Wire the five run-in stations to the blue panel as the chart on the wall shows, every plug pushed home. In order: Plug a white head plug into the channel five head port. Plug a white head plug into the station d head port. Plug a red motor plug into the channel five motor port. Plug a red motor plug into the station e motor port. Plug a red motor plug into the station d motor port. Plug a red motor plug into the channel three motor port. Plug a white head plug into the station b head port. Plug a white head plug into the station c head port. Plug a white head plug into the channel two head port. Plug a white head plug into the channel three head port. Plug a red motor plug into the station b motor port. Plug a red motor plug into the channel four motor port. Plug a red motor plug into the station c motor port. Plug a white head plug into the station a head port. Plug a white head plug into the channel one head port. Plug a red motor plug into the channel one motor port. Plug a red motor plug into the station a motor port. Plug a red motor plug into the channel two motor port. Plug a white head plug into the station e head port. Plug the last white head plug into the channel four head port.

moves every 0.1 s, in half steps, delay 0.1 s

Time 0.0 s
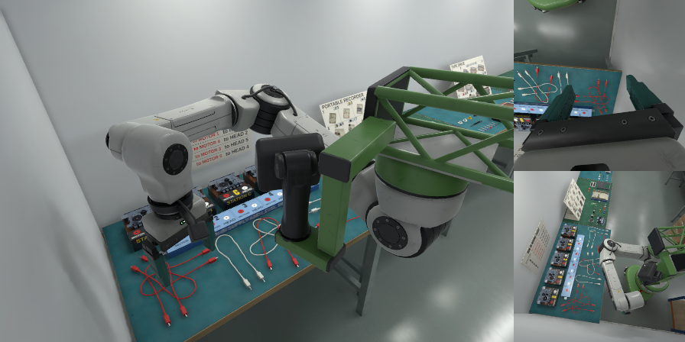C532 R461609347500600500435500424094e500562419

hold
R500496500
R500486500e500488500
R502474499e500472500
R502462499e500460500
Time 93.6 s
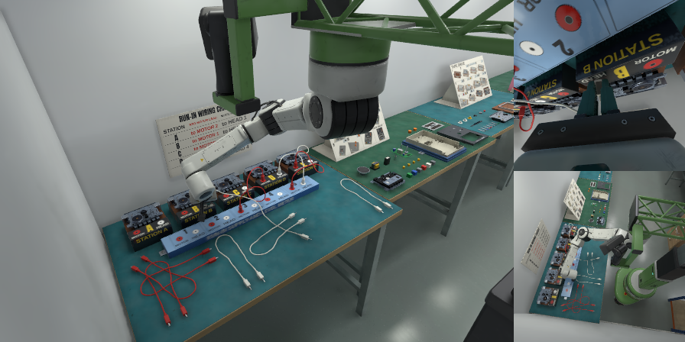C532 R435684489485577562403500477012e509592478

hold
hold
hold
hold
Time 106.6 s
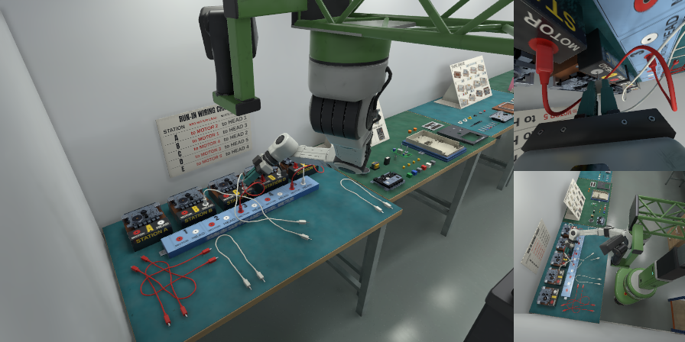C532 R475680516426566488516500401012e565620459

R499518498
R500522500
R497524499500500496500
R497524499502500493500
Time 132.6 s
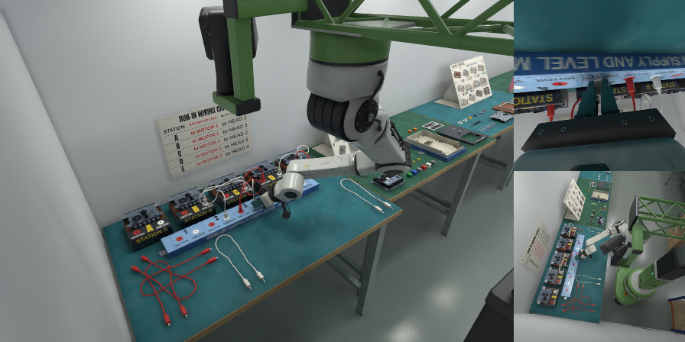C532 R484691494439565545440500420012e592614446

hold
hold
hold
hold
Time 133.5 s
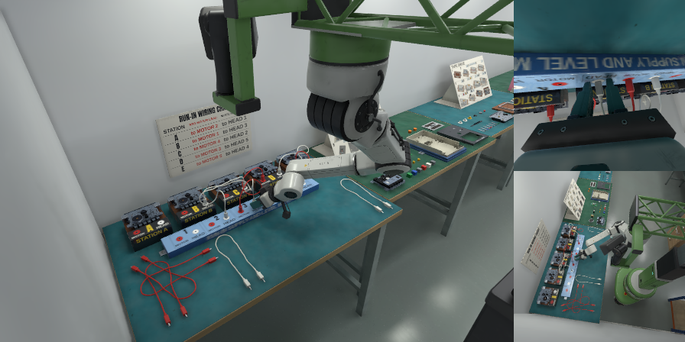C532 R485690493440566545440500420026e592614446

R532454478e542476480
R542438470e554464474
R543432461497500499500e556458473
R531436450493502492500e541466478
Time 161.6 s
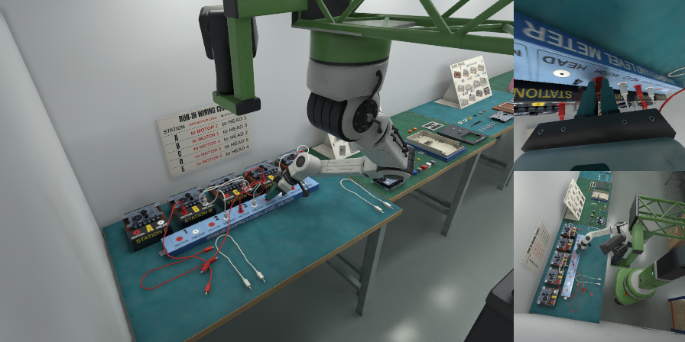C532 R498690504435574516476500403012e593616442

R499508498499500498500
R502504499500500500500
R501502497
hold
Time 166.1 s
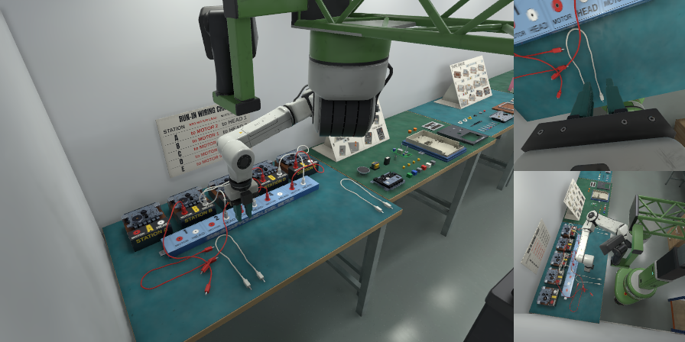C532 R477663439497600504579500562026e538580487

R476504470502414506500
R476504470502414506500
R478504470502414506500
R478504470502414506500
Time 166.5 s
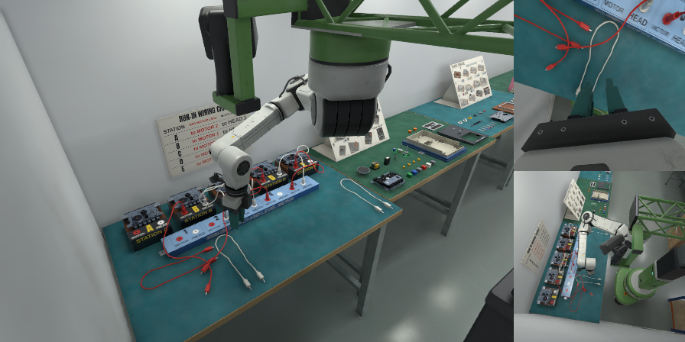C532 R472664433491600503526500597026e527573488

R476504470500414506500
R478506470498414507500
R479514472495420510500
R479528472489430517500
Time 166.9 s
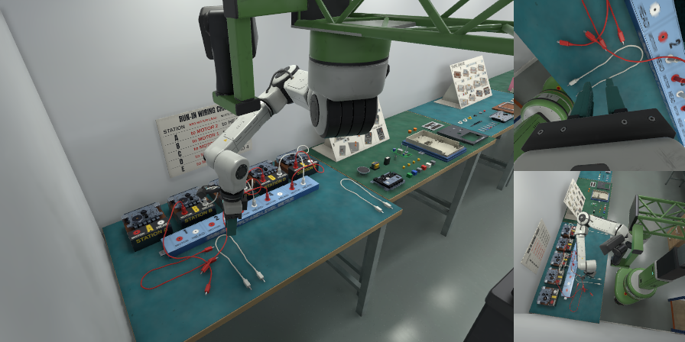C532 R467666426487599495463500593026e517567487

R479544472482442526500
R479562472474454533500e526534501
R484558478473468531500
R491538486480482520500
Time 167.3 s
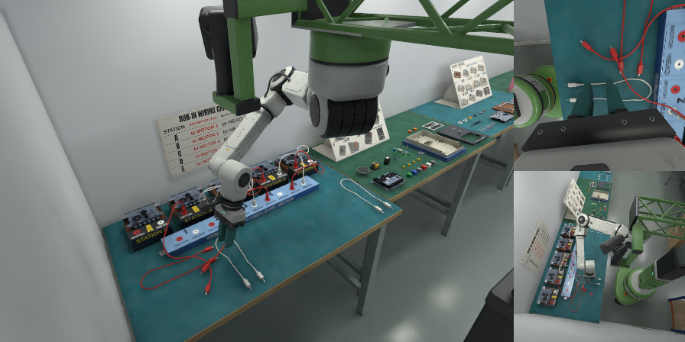C532 R462676420474593474430500571026e520573487

R495522491487492511500
R495518493490494508500
R497516492490494508500
R499516492490492508500
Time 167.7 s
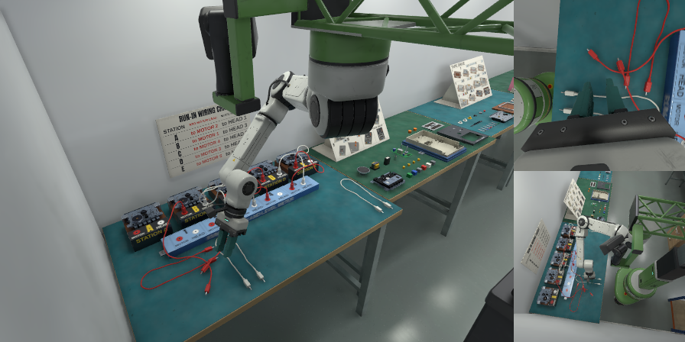C532 R461682418468587463425500566026e517573486

R496516495492494507500e472496493
R495516498492494507500e516526498
R496518495490492508500e573566501
R493526494489490510500e626614488
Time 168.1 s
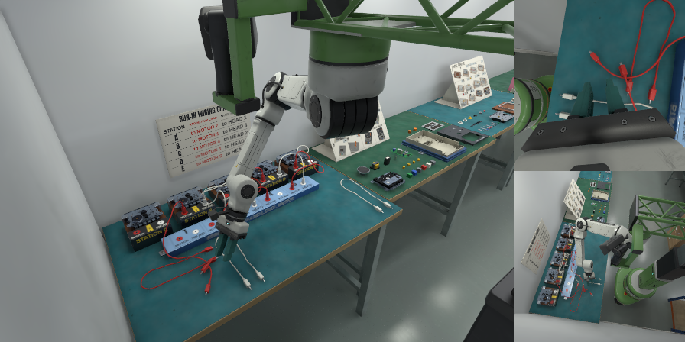C532 R460685417466583456421500562026e520578486

R492524490485490512500e628624472
R493514494490492508500e581582472
Re535534485
hold
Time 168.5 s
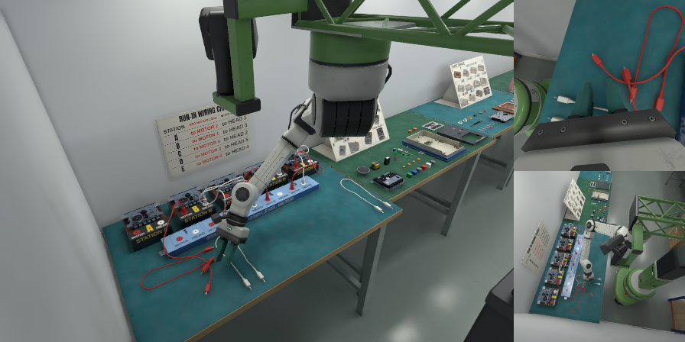C532 R459689416464577447418500557026e538596481

hold
hold
R497500499
R490502502500500500496
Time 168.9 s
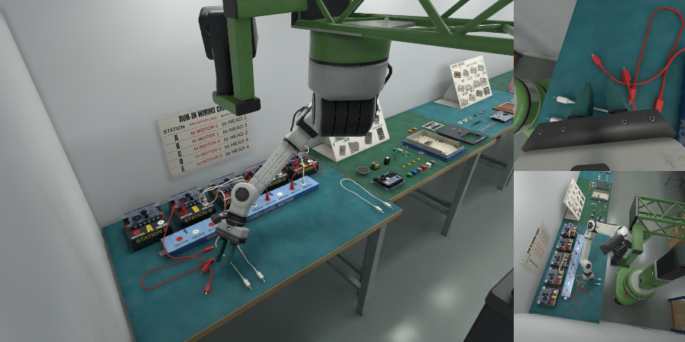C532 R459689416464577448418500557026e538597481

R475506507500498500500
R459508511500496500492
R447512513502494499500
R445518512502494499491
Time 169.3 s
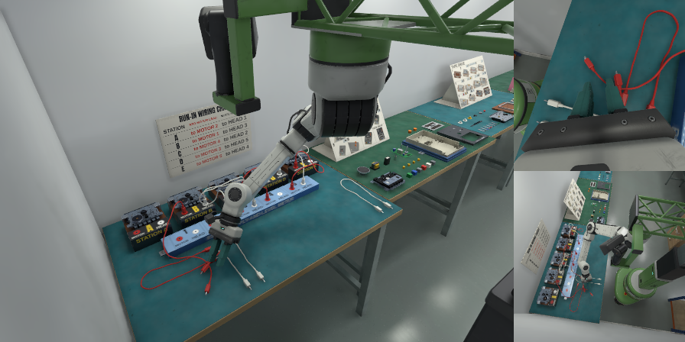C532 R451691418466577447416500554018e533600479

R457522511
R473524508500498500500
R487522505
R496520501
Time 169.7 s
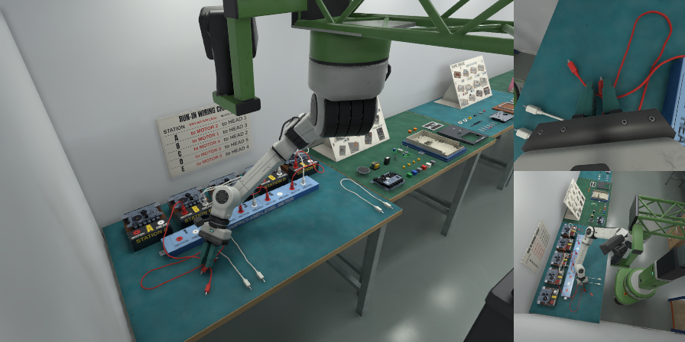C532 R444696420467578446415500552017e528605475

R500514500
hold
R500502500
hold
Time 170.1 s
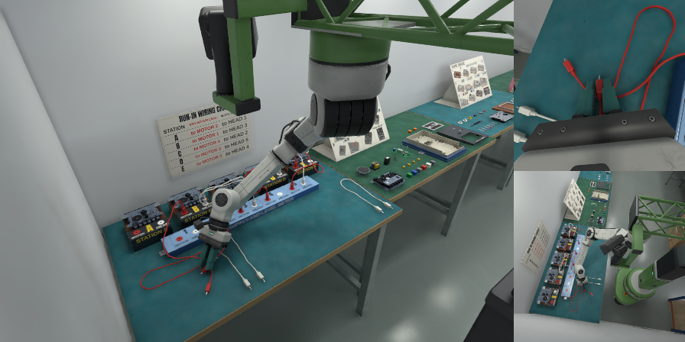C532 R444698420467578446415500552017e528607474

hold
hold
hold
R500500500500500500483
hold
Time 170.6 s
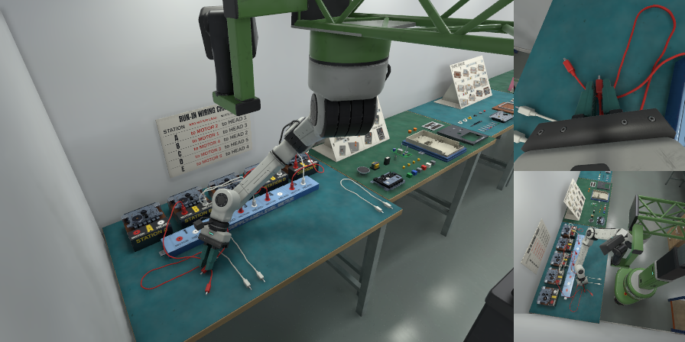C532 R444698420467578446415500553017e528607474

hold
R500498500
hold
hold
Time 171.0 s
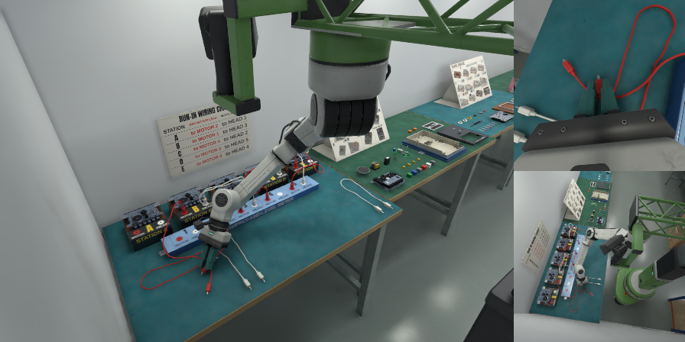C532 R444698420467578446415500553012e528607474

R500498500
R500494500
R501478502502500499500
R502456506506500498500
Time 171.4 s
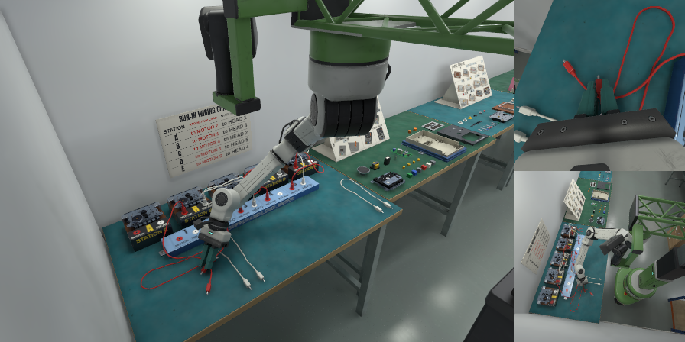C532 R444696420467578447415500553012e528605475

R504432518514500491500e469412543
R507410531522500485500e446370550
R510394543531500480500e437350542
R510388552536500476500e435344526
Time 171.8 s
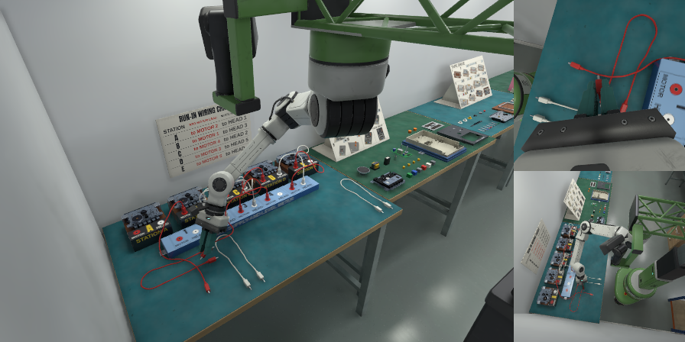C532 R445678426474588460415499553012e519580485

R511390558540500475500e433342508
R513398564542500474500
R514420578541500472500
R519450598541500472500
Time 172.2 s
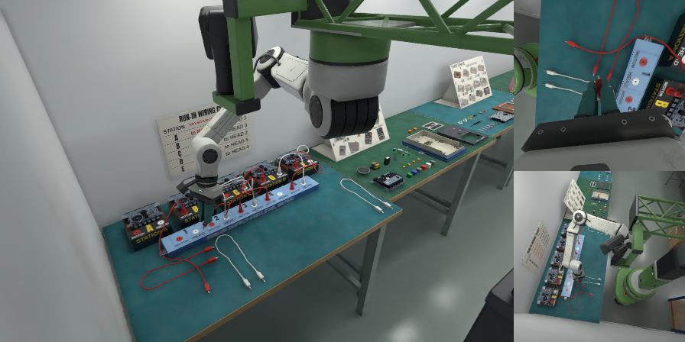C532 R448658440492599488415500553012e507549485

R522474611542500474500e478452487
R525490621542500474500e486486492
R525498625542500474500e493510498
R524500628542500474500e494522500
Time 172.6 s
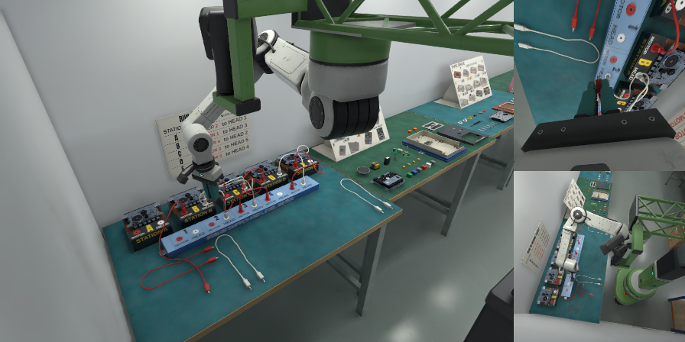C532 R453654465510598517415500553012e504544483

R524504623542502474500e487532499
R523512615542502474500e482544496
R520534595542500474500e469566492
R516564567540500475500
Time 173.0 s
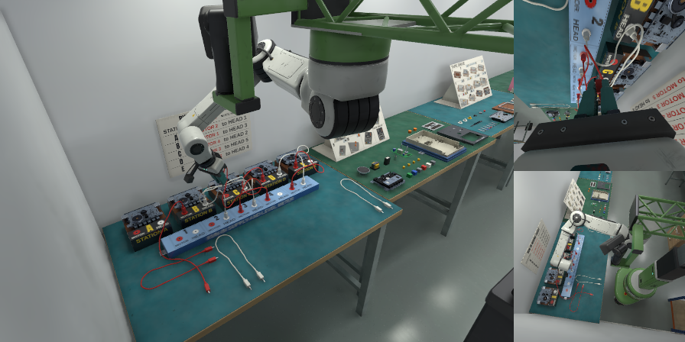C532 R457657489528585544415500553012e500553482

R510584539536500476500e457616471
R505590519527500481500e469626469
R505580509519500489500e483604470
R498558507
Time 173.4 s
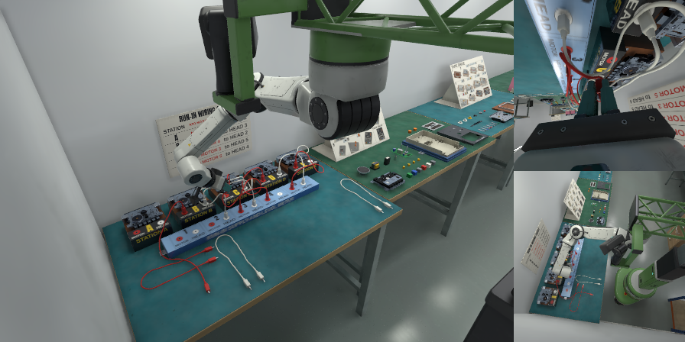C532 R459675495538570560416500554012e493576476

R492536514
R485518523499500498500
R482506528
R484500525500500500500
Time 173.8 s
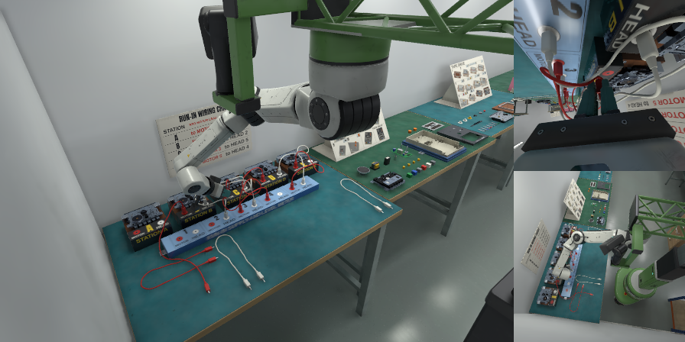C532 R456679499539569561416500554012e491581473

R487500517
R493500511
R498500505
hold
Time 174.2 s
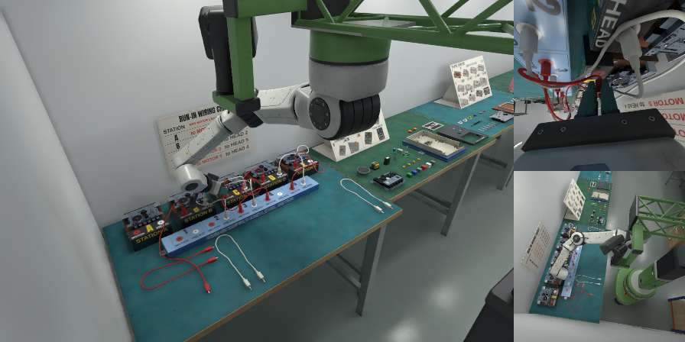C532 R454679502539569561416500554012e490581472

hold
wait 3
R500492500
R500486500495500504500
R497478497481500513500
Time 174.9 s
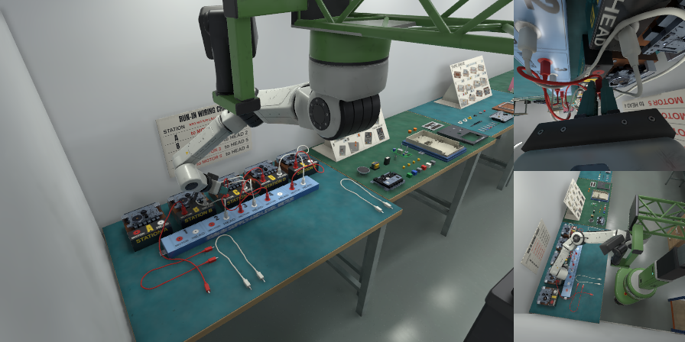C532 R454678502538570560416500554012e491580473

R495474491467500521500
R491472488458500526500
R490472484455500527500
R489472483453500530500
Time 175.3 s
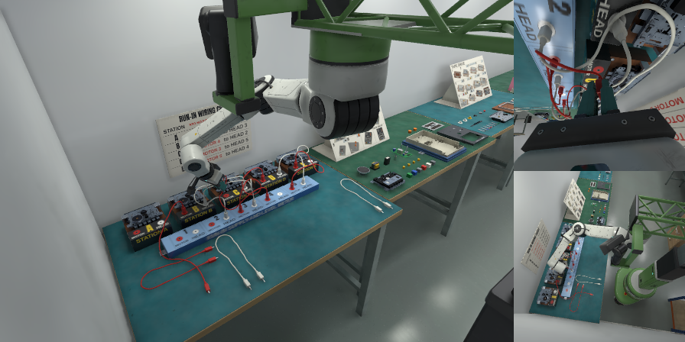C532 R452673499525589538416500554012e505573482

R490472484453500530500
R491474488457494527500
R496478489463484522500
R504486494477470513500
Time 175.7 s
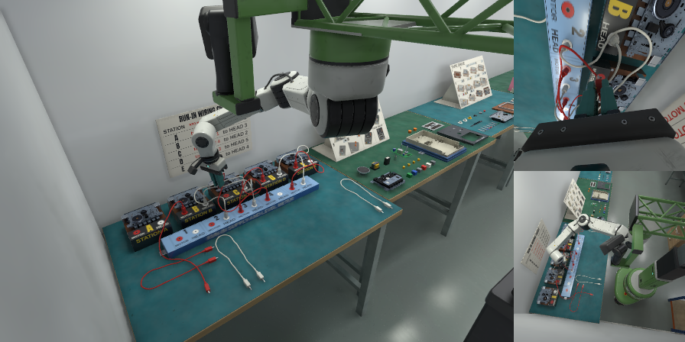C532 R451667496506599509413500549012e522573487

R510494498491454505500
R513500501498446501500
R515500505500446500500
R515500505500446500500
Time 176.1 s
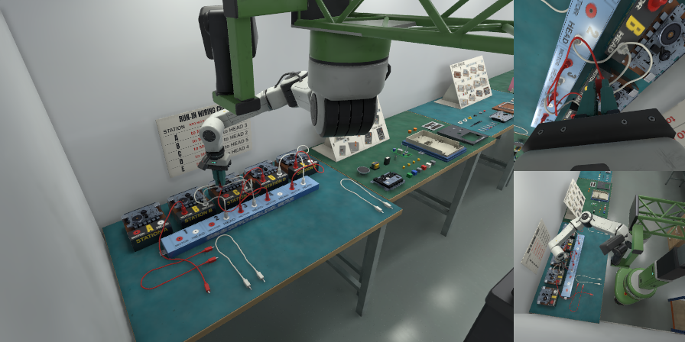C532 R453667497501600506401500515012e527573488

R515500505500444500500
R514500503500444500500
R516498503500446500500
R516498503500446500500
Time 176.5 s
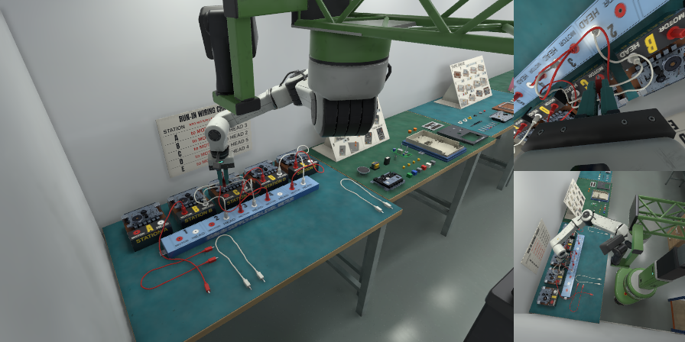C532 R456667498498600506403500474012e531572489

R515498505500444500500e520502501
R514500503499444498500e517504500
R516500503499446498500
R516500503500446500500
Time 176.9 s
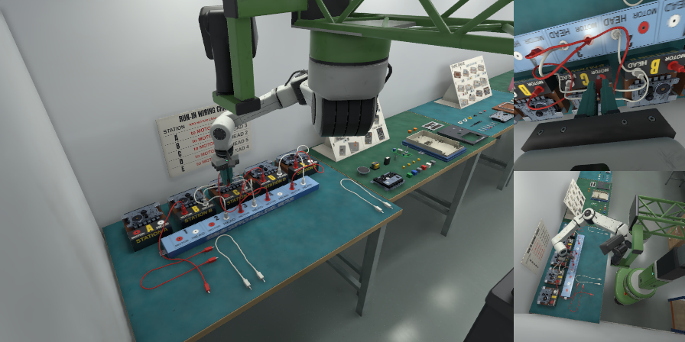C532 R459667498497600504422500437012e535572489

R515500505501444502500
R513500506503446501500
R512502504505452507500
R507510502512470521500
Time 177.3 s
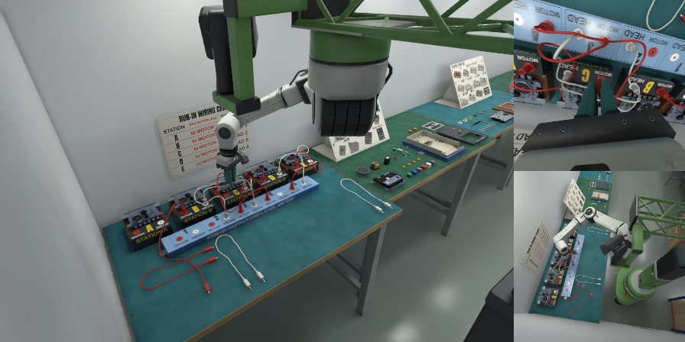C532 R462667499492600504452500412012e540571489

R501520504518486536500
R496524501521494546500
R494524502522498549500e583548476
R494524500523502551500e585568465
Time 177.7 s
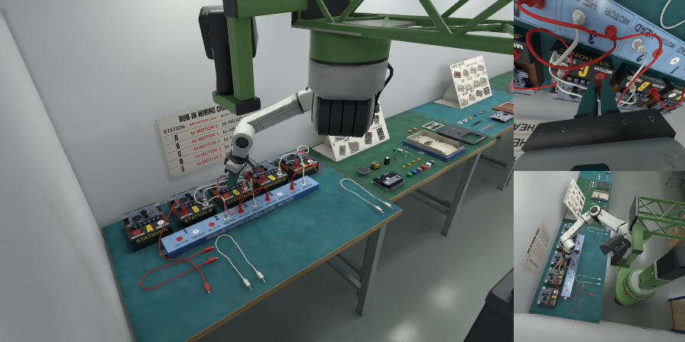C532 R462672500463591517458500409012e556578486

R492526501522502549500e583582453
R492526503520500544500e569588445
R491524503517500534500
R489524504509502520500
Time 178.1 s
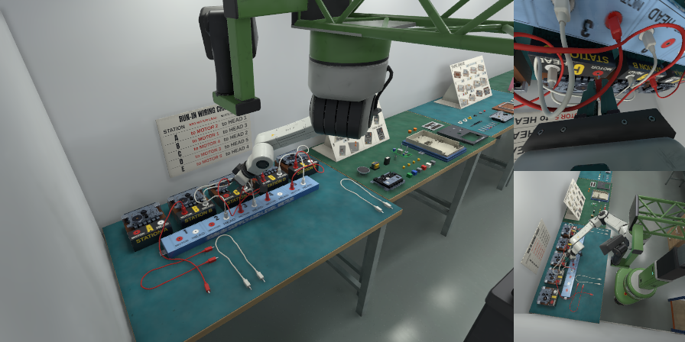C532 R460677501437572529458500409012e570595475

R486520507
R484512508501500502500
R481504507
R488500507
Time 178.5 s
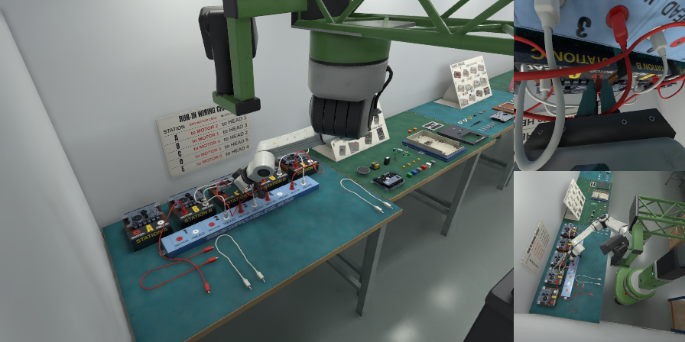C532 R457680502434569531458500409012e567599475

R494500502
hold
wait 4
R503498503
R504498505
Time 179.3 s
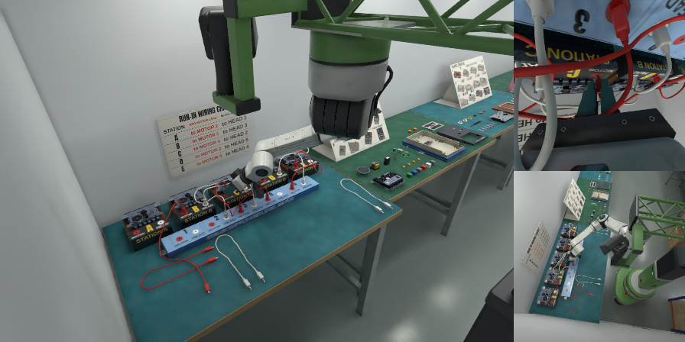C532 R456680503434569531458500409012e566598475

R501502504
R500506500
R500508500
R500510500
